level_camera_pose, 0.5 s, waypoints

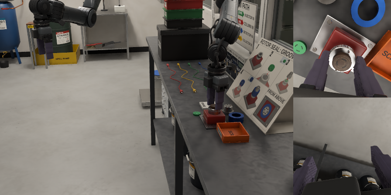R -459 380 1541, 0 100 0, -56 0 83, 94. L 249 524 1260, 0 100 0, 42 0 -91, 42. Base. Camera 602, -1 36 93, 100 2 0
R385595635500600500444500583094 L562631565500600500542500409042 B500500500

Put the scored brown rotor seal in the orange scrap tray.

L562631565500600500542500409020
